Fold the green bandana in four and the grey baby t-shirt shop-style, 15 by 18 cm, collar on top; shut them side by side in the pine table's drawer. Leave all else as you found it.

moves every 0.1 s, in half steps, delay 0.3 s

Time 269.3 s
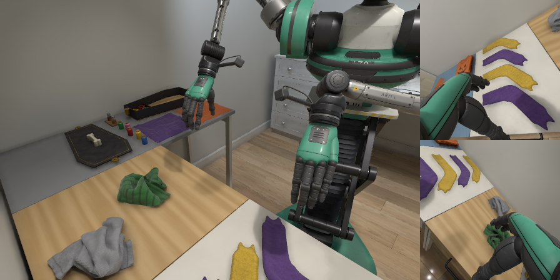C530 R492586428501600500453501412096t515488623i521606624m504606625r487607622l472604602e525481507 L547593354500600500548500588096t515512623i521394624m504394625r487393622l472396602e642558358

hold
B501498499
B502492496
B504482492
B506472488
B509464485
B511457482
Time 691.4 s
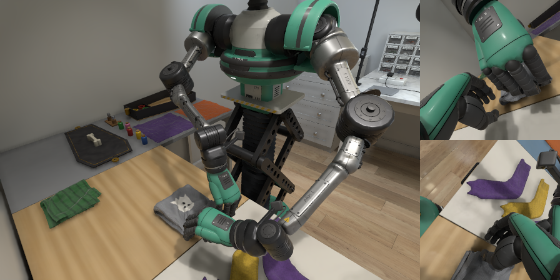C530 R502628375475593528560537430019t515530624i521564626m504564626r487565622l472566610e468559452 L488630351457586528573551454020t515470624i521436625m504436625r488435622l472434609e582565369

R490470527487510487500 L507472487496490493500
R492476523490508490500 L506478491497492494500
R493482518493506493500 L504484493497494494500
R496490510
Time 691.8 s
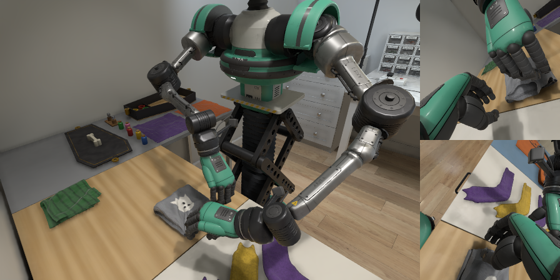C530 R501622380486597518557523421020t515529624i521564626m504564626r487565622l472566610e455561462 L490624348461590520580544458020t515470624i521436625m504436625r488435622l472434609e589559367

hold
L500500500
hold
hold
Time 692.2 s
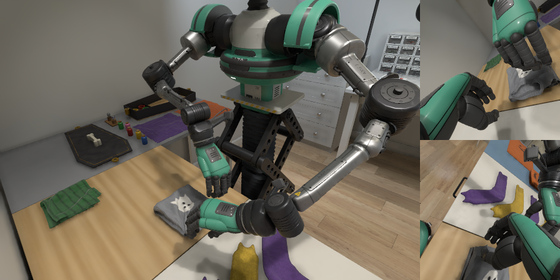C530 R500619383491599514555517418020t515529624i521564626m504564626r487565622l472566610e449561468 L491621347463591517582540460020t515470624i521436625m504436625r488435622l472434609e592556367

R489500500499500499500t500495500i500505500m500505500r500506500l500506500
R475502500496500499500t500489500i500511500m500511500r500510500l501511500
R460506500494500497500t500484500i500515500m500516500r500514500l500513500
R451510502491500494500t500487500i500513500m500513500r500512500l501511499
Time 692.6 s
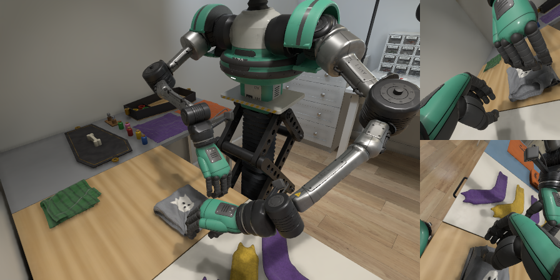C530 R500619383491598515555517419020t515529624i521564626m504564626r487565622l472566610e449561468 L491622347463591518582541460020t515470624i521436625m504436625r488435622l472434609e592556367

R441512500490500493500i500507500l500508499
R438516500490500493500
R445518502489500492500l500502500
R451520502487500493500
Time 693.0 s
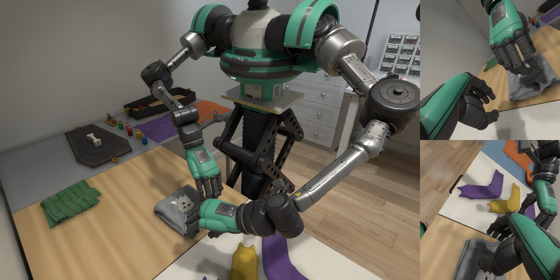C530 R492621382493599510556512418052t515514624i521580626m504581626r487580622l473581609e446562472 L491622347463591518582541460020t515470624i521436625m504436625r488435622l472434609e592556367

R459522502489500494500
R467526502491500494500
R473528502
R477530503496500496500
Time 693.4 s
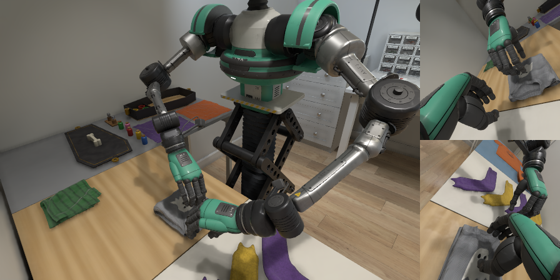C530 R481624382499600502556502417055t515512624i521581626m504582626r487582622l473585609e443565479 L491622347463591518582541460020t515470624i521436625m504436625r488435622l472434609e592556367

R482530502
R489530503496500499500
R494526500
R499524501
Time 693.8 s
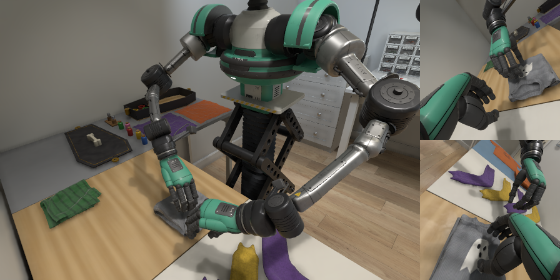C530 R476630382502600498556497417055t515512624i521581626m504582626r487582622l473585609e443567483 L491622347463591518582541460020t515470624i521436625m504436625r488435622l472434609e592556367

R503520500
R503518500
R500516500
R499514501
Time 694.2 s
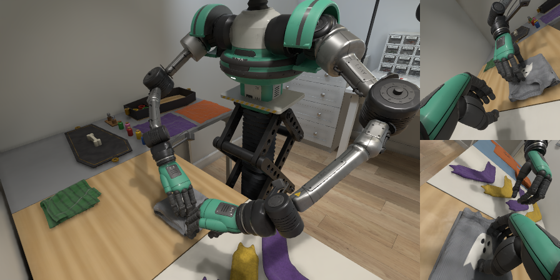C530 R475635382502600496556496417055t515512624i521581626m504582626r487582622l473585609e444570483 L491622347463591518582541460020t515470624i521436625m504436625r488435622l472434609e592556367

R500510500
hold
R500504500
Rm501500500
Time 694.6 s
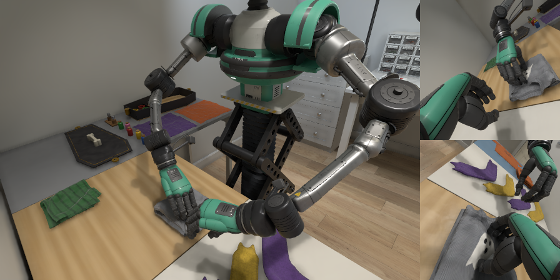C530 R475638382502600496556496417055t515512624i521581626m504582626r487582622l473585609e446571483 L491622347463591518582541460020t515470624i521436625m504436625r488435622l472434609e592556367

Rt501500500
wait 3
Ri500501499
hold
hold
Rm499500500
hold
Ri500500501
hold
R500504503499502499500
R500504506497504497500t500501500
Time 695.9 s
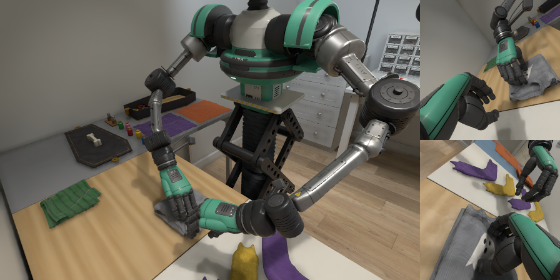C530 R475639382502600496556496417055t515512624i521582625m504582625r487582622l473585609e446571483 L491622347463591518582541460020t515470624i521436625m504436625r488435622l472434609e592556367

R500504508496506496500e493500516
R501506510497510497500m501500500
R503506511499514499500t502500501
R503506514499518499500
R502506516499520499500
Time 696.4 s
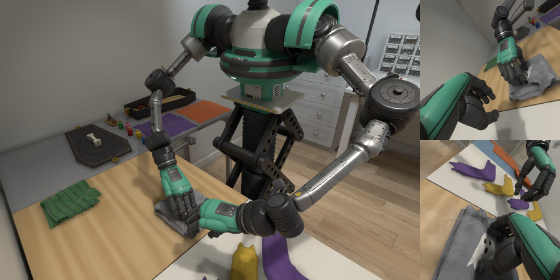C530 R475639383503600494554494416055t514512624i521582626m503582625r487582622l473585609e445572485 L491622347463591518582541460020t515470624i521436625m504436625r488435622l472434609e592556367

R502506516500520500500t503498500
R503506514501520499500
R503506514501520499500t504496500
R503506514500520500500m499500500
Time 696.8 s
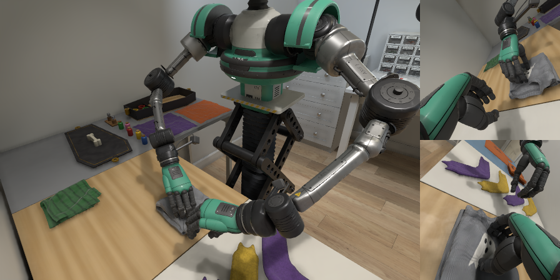C530 R475639384503600493544492411053t513514625i521582626m504582625r487582622l473585609e444572488 L491622347463591518582541460020t515470624i521436625m504436625r488435622l472434609e592556367

R502506516500520500500
R503506514500520500500t502497500m499499500
R503506514500520500500t502496500m500499500e504512518
R502506513500520500500
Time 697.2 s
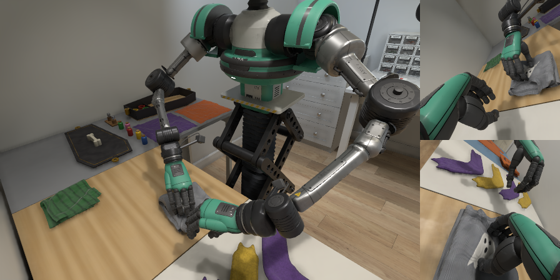C530 R476639387502600493532492406054t515513624i521582626m504582625r487582622l473585609e444574492 L491622347463591518582541460020t515470624i521436625m504436625r488435622l472434609e592556367

R500506514500520500500
R502506516500520500500
R502506516500520500500
R502506513500520500500
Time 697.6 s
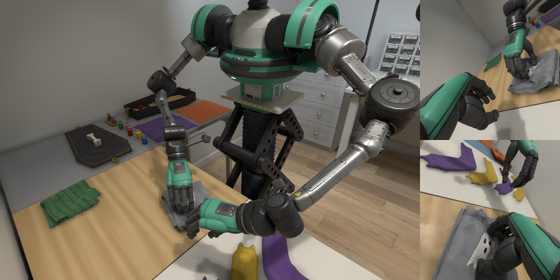C530 R476639389501600493519492402055t516512624i521582626m504582625r487582622l473585609e445576495 L491622347463591518582541460020t515470624i521436625m504436625r488435622l472434609e592556367

R502506513500520500500
R502506513500520500500t501497501
R502506513500520500500
R503506514500520500500
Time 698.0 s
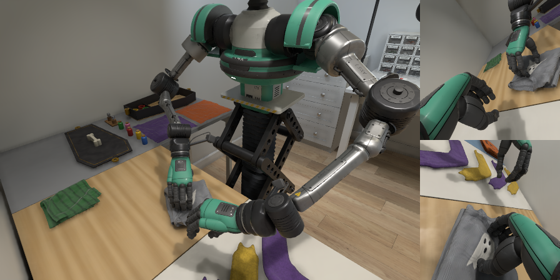C530 R476639391500600493506493400055t516512624i521582626m504582625r487582622l473585609e447579499 L491621347463591518582541460020t515470624i521436625m504436625r488435622l472434609e592556367

R503506514500520500500t501496500
R503508514500520500500m501499500
R502508513500520500500
R502508513500520500500
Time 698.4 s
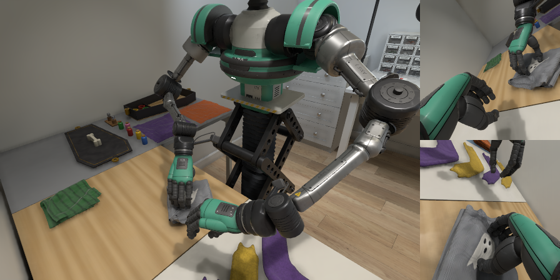C530 R476638393499600493493493401055t515512625i521582626m504582625r487582622l473585609e450582501 L491621347463591518582541460020t515470624i521436625m504436625r488435622l472434609e592556367

R500506514499520501500t501496500
R500506514499522501500
R500508514500522500500m499499500
R502506513500520500500
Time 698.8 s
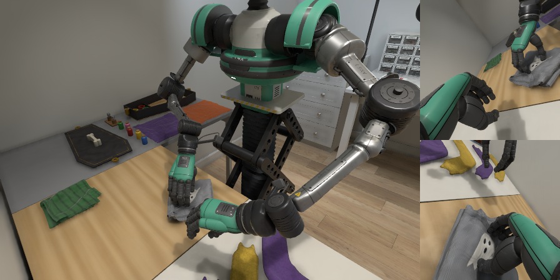C530 R477639395499600493480493402055t515512625i521582626m505582625r487582622l473585609e453585503 L491622347463591518582541460020t515470624i521436625m504436625r488435622l472434609e592556367

R500506511500520500500m499500500e511508506
R500506511500520500500
R500506511500520500500
R502506513499520501500
